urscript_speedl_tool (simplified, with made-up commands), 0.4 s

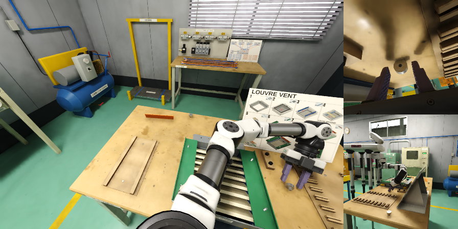R 482 521 214, -32 79 -52, 86 0 -52, 41. Base. Head 0 39. Camera 550, 0 63 78, 100 0 0

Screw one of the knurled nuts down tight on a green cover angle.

speedl(in_tool([0.000, 0.001, 0.031, 0.00, 0.00, 0.01]), a=5)
rq_move(159)
set_base([0.000, 0.000, 0.000])
set_head([0.00, 0.00])
